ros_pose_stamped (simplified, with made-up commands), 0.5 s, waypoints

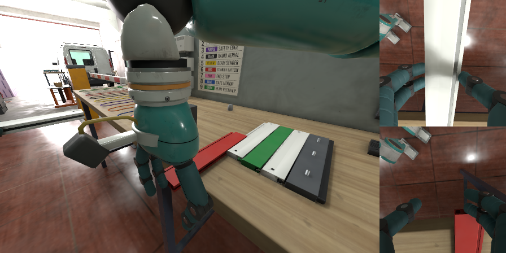R 338 28 878, 1 0 -100, 73 68 0, 60, tips 0 -39 145, 12 37 146, -12 38 147. L 408 339 966, 0 -1 -100, 72 69 0, 42, tips 0 30 145, 12 -29 146, -12 -30 146. Base. Head 0 24. Camera 200 0 1054, 91 0 -41, 0 -100 0
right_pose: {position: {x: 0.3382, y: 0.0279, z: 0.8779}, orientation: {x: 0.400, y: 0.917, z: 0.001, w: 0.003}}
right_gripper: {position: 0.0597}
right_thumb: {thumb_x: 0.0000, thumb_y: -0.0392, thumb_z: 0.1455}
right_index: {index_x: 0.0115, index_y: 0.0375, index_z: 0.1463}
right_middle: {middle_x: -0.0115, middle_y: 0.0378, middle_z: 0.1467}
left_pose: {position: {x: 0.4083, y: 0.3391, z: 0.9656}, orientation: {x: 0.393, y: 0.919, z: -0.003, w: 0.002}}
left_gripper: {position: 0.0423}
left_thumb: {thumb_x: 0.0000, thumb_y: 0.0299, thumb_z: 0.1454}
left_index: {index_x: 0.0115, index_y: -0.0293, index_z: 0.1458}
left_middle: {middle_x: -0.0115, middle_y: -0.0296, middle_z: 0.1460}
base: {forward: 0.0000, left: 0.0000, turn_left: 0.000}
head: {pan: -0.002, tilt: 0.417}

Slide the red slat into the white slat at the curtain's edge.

right_pose: {position: {x: 0.3880, y: -0.0257, z: 0.8785}, orientation: {x: 0.400, y: 0.917, z: 0.000, w: 0.003}}
right_gripper: {position: 0.0599}
right_thumb: {thumb_x: 0.0000, thumb_y: -0.0396, thumb_z: 0.1455}
right_index: {index_x: 0.0115, index_y: 0.0378, index_z: 0.1463}
right_middle: {middle_x: -0.0115, middle_y: 0.0375, middle_z: 0.1466}
left_pose: {position: {x: 0.4083, y: 0.3389, z: 0.9659}, orientation: {x: 0.393, y: 0.920, z: -0.003, w: 0.002}}
left_gripper: {position: 0.0275}
left_thumb: {thumb_x: 0.0000, thumb_y: 0.0034, thumb_z: 0.1364}
left_index: {index_x: 0.0115, index_y: -0.0082, index_z: 0.1397}
left_middle: {middle_x: -0.0115, middle_y: -0.0098, middle_z: 0.1398}
base: {forward: -0.0002, left: 0.0000, turn_left: 0.000}
head: {pan: -0.005, tilt: 0.417}
